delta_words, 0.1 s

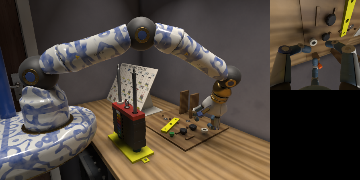R 301 352 681, -3 89 45, -7 -45 89, 51, tips 0 -19 133, 35 20 144, -35 20 144. Base. Camera 431, -1 28 96, 100 3 0

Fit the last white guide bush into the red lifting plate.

R right 0 open 5t500499500i504502502m496502502
